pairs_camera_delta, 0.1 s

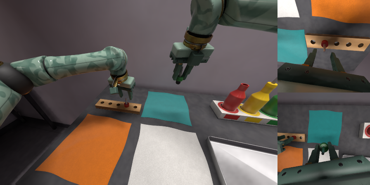R 162 -64 368, -2 65 76, 100 -4 6, 27. L -67 19 485, 9 66 75, -93 -21 29, 46. Base. Camera 1234, 0 -82 -57

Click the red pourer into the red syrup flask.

R: position x=+0 y=+0 z=+0 grip=-27 | L: position x=-1 y=+15 z=+10 rotation rx=+0.0 ry=+0.3 rz=+0.2 | base forward=+0 left=+0 turn_left=+0.0
